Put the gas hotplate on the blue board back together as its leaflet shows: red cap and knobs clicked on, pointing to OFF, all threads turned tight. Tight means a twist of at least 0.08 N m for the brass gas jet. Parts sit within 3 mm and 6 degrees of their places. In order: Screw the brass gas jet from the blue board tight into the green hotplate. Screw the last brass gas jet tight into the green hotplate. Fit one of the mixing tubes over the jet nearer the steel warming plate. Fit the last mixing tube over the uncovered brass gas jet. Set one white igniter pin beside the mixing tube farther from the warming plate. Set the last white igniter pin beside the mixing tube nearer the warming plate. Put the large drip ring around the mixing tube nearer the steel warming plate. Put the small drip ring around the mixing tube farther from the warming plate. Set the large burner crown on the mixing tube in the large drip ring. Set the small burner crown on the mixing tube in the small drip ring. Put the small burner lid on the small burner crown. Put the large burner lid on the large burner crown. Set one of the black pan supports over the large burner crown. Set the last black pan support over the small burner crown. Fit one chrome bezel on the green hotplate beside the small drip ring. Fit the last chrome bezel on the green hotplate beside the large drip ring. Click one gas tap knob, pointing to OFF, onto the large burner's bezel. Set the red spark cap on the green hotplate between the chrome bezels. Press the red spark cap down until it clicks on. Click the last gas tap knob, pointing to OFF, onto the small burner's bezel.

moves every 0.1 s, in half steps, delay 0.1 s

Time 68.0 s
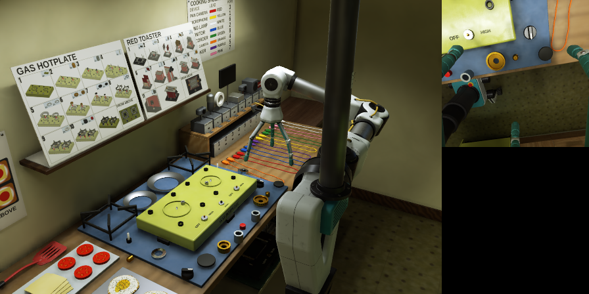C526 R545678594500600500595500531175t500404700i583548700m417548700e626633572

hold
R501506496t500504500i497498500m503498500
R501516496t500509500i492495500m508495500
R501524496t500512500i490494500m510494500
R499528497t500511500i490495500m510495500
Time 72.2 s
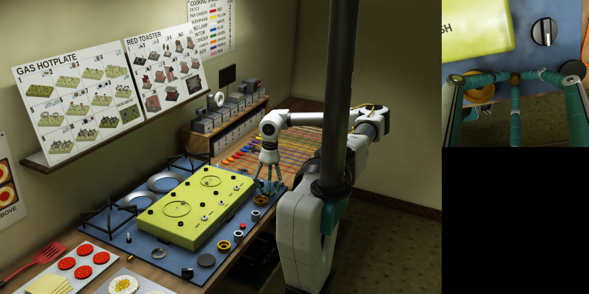C526 R545721595500600500595500531017t500486699i513508699m487508699e629634571

Rt500501500i496497500m504497500
Rt500503499i497498499m503498499
Rt500507497i492495496m508495496
Rt500508497
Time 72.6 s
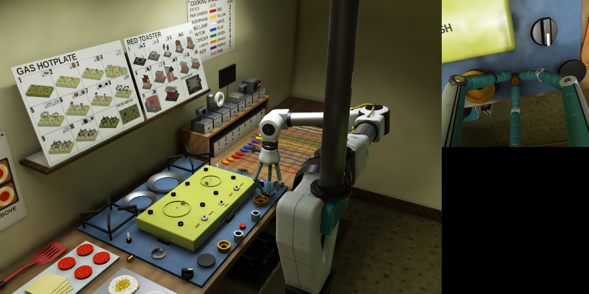C526 R545721595500600500595500531015t500486700i512507700m488507700e629634571

Rm508495497
Rt500506498
Ri492495497
hold
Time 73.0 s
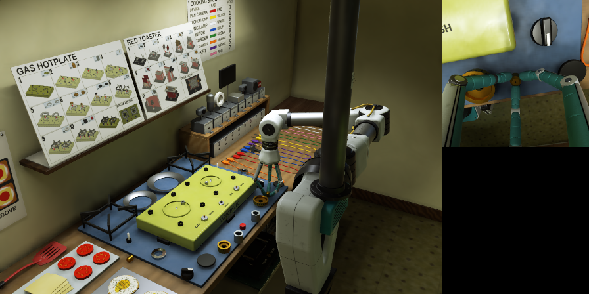C526 R545721595500600500595500531014t500487699i511507699m488507699e629634571

hold
R498470496500498500500e504506498
R492440497500492500500
R474408499500470500500
R450392502500444500500
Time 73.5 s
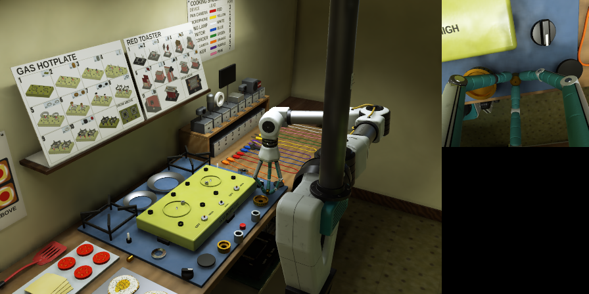C526 R544715595500600500594500535014t500487699i511507699m488507699e629635571

R422408504500410500500
R399436505500384500500e410496550
R385466508500366500500e398494553
R378484508500358500500e389490552
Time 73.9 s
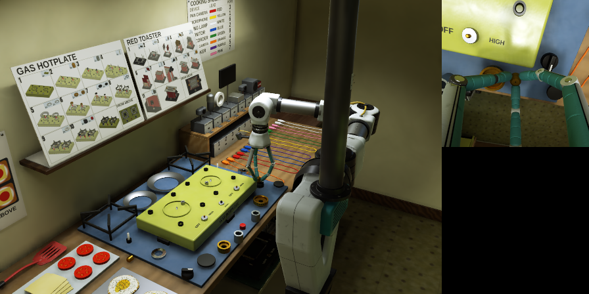C526 R530703596500600500562500578014t500487699i511507699m488507699e617635578

R378492508500356500500i492496497m508494497
R375496508500354500500
R377496510502354501500
R378498508502354501500
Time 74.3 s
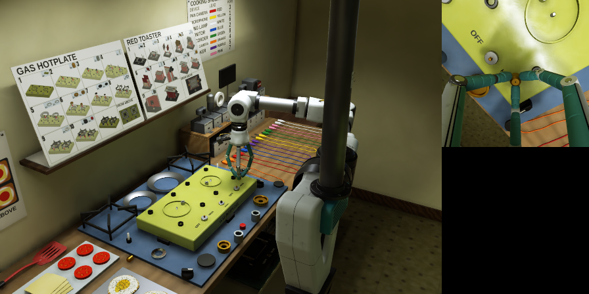C526 R511703598501600499490501600014t500487699i511507699m488507699e598634584

R381498507502358501500
R386498506502366501500e389496513
R407496504500388500500
R430496503502416501500
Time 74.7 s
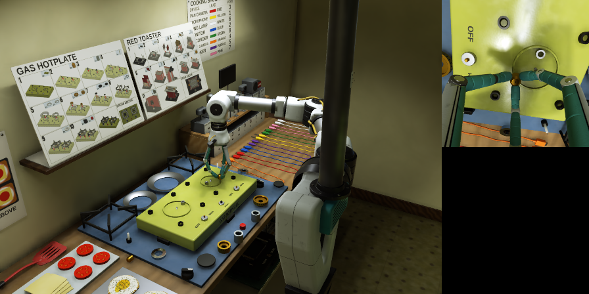C526 R493703599501600500427501568014t500487699i511507699m488507699e581633587

R461496500502450501500
hold
hold
hold
